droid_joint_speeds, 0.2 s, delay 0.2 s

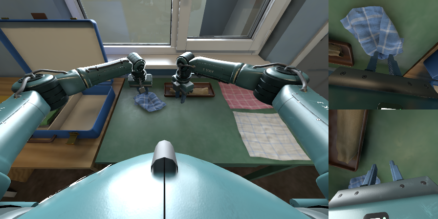R joints 82 16 -93 64 -95 82 -75, 561 -85 820, 0 1 -100, -84 -55 0, 36. L joints 78 21 -87 68 68 -75 -130, 611 118 823, 26 1 -97, -1 100 1, 28. Torso joints 342. Base. Head 0 50. Camera 106 0 1265, 65 0 -76, 0 -100 0

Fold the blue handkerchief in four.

[0.00, 0.00, 0.00, 0.00, 0.00, 0.00, 0.00, 0.67, -0.08, 0.01, -0.02, 0.01, -0.06, 0.07, 0.03, 0.74, 0.000, 0.000, 0.000, 0.00, 0.00, 0.00]
